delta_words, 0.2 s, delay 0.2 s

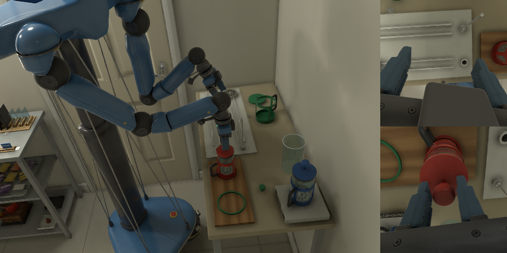R 32 948 1019, 0 100 0, -11 0 99, 36. L 41 854 1255, 42 91 -5, -20 3 -98, 88. Base. Camera 1136, -8 63 77, 99 12 0

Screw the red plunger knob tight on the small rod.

R right 1 up 1 ccw 54 L right 0 B500500500
